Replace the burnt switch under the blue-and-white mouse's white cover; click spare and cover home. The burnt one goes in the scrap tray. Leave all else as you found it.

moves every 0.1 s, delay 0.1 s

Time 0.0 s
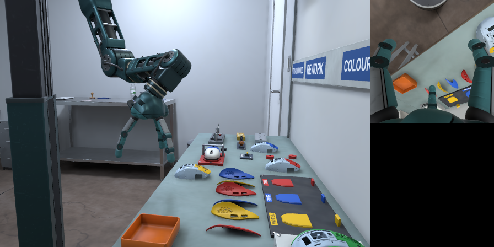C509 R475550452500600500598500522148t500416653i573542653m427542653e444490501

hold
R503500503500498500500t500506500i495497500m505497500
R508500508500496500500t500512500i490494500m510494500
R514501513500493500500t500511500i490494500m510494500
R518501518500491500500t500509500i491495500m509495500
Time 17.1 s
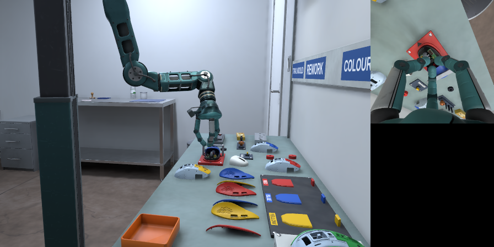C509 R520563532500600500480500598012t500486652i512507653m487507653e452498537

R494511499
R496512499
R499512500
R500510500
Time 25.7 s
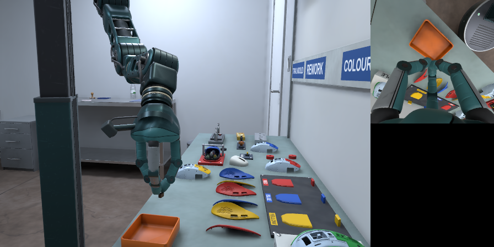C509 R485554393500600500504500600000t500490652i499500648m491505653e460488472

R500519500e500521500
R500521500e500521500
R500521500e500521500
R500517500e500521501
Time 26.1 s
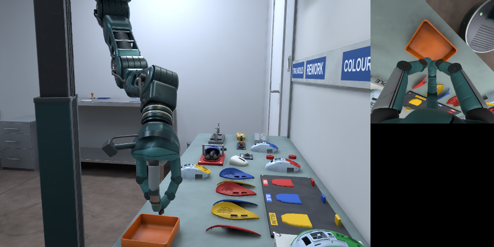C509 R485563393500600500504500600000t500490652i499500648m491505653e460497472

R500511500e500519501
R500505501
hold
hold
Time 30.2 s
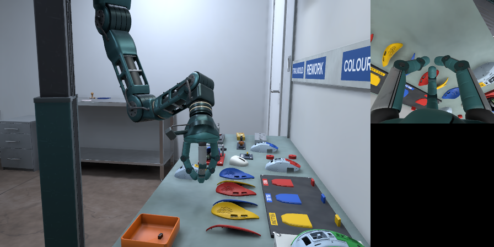C509 R511564448500600499496501600013t500485653i512507652m487507652e464527507

R525500547
R524500547501498500500
R524500547501498500500
R524501548500498500500
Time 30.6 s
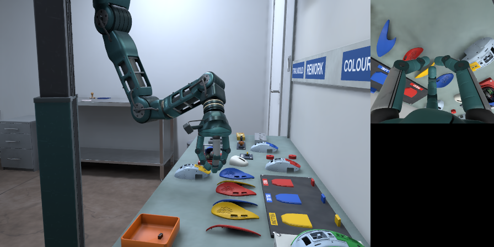C509 R521564466500600500494500600013t500485653i512507652m487507652e466529514

R524501547500498500500
R524500548501498500500
R524500547501498500500
R525500547
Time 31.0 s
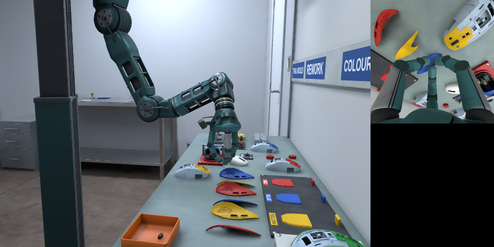C509 R531564486500600500491500600013t500485653i512507652m487507652e469529522

R525501547501498500500
R524500547
R524500547500498500500
R524500548500498500500
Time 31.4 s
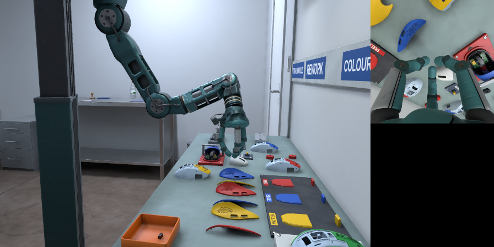C509 R542565507500600500489500599013t500485653i512507652m487507652e476526529

R524500547501498500500
R524500547501498500500
R524500547500498500500
R523500546500498500500
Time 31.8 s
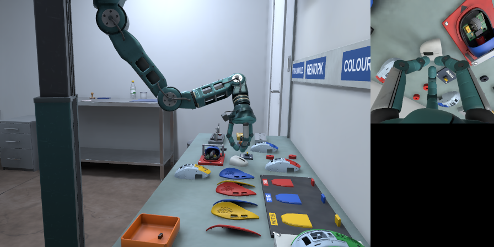C509 R552565528499600500485500599013t500485653i512507652m487507652e484521538

R522500543
R519500536501498500500
R514500528
R510500519501498499500
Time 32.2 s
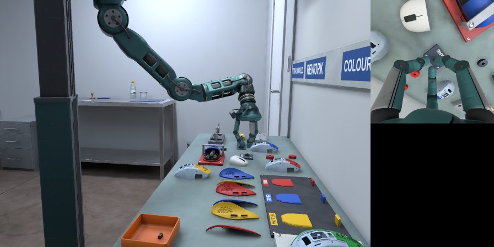C509 R561565545499600500483500598013t500485653i512507652m487508652e493512547

R506499512
R503499506
hold
R500500500
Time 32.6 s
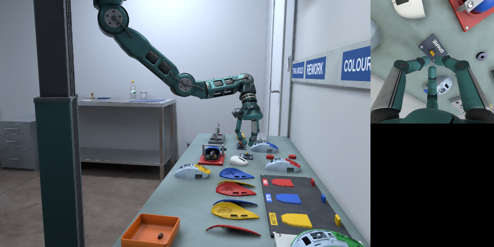C509 R563565550500600500481500598013t500485653i512507652m487508652e496508550

hold
hold
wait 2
R496502500
R492505499500499500500
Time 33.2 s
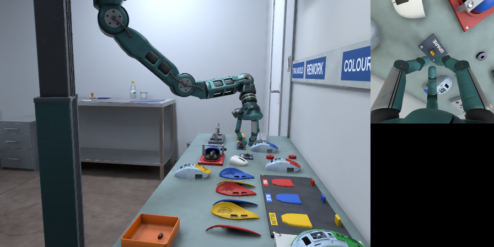C509 R563565550500600500481500598013t500485653i512507652m487508652e496508550

R491508499
R493509500499499500500
R496510500
R498511500
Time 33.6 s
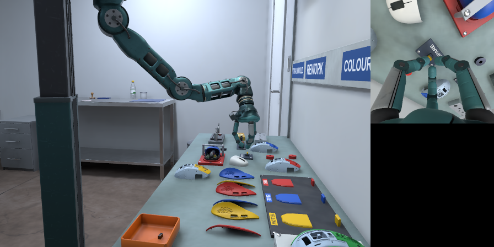C509 R560568549500600500480500598013t500485653i512507652m487508652e493512550

R500509500
R500506500
hold
hold
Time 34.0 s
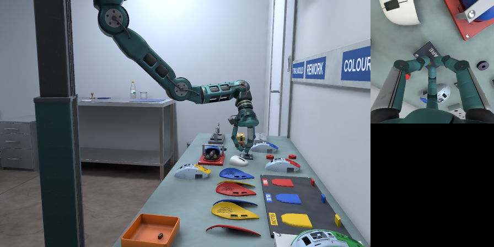C509 R559572549500600499480500598013t500485653i512507652m487508652e492512550

Rt500503500i498499501m502499501
Rt500505500i496498501m503498501
Rt500505500i496498500m504498500
Rt500505500i495497500m505497500
